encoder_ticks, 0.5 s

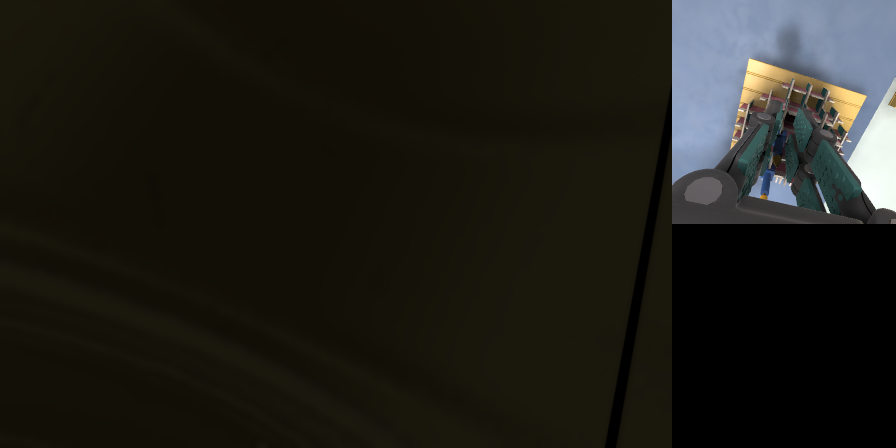R joints 137 12 32 96 -36 -56 -18, 768 -65 930, -1 0 -100, 85 -53 -1, 16. Torso joints 505. Camera 232 -288 1229, 83 18 -53, 25 -97 6
3610,2190,2410,3137,1636,1408,1840,16,505

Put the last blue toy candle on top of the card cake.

3631,2200,2427,3126,1642,1367,1837,16,506
